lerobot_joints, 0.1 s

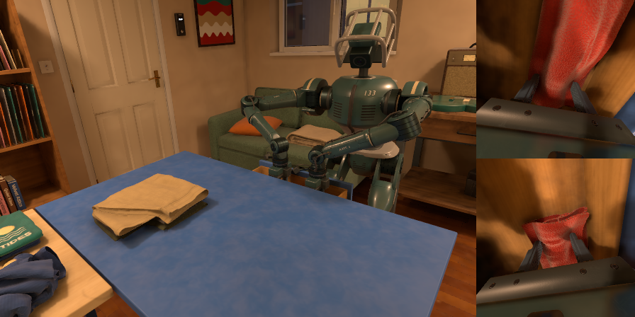R joints 88 46 -113 110 -99 68 -21, 402 -194 675, -3 0 -100, -100 5 3, 55. L joints 90 6 -116 88 93 -64 -12, 416 -19 673, -2 0 -100, -100 5 2, 63. Torso joints 243. Base. Camera 1421 423 1311, -71 -59 -37, -62 78 -6
{"right_j1.pos": 87.5, "right_j2.pos": 45.9, "right_j3.pos": -112.7, "right_j4.pos": 109.6, "right_j5.pos": -98.8, "right_j6.pos": 68.3, "right_j7.pos": -21.5, "right_grip.pos": 50, "left_j1.pos": 90.3, "left_j2.pos": 6.1, "left_j3.pos": -116.0, "left_j4.pos": 87.8, "left_j5.pos": 92.8, "left_j6.pos": -64.5, "left_j7.pos": -12.2, "left_grip.pos": 57, "t1.pos": 242.7, "forward.pos": 0.0, "left.pos": 0.0, "turn_left.pos": 0.0}

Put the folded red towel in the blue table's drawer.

{"right_j1.pos": 86.9, "right_j2.pos": 45.4, "right_j3.pos": -112.9, "right_j4.pos": 108.6, "right_j5.pos": -98.8, "right_j6.pos": 68.0, "right_j7.pos": -21.8, "right_grip.pos": 56, "left_j1.pos": 89.8, "left_j2.pos": 6.0, "left_j3.pos": -116.2, "left_j4.pos": 87.3, "left_j5.pos": 92.5, "left_j6.pos": -64.2, "left_j7.pos": -12.5, "left_grip.pos": 64, "t1.pos": 242.1, "forward.pos": 0.1, "left.pos": 0.0, "turn_left.pos": 0.0}
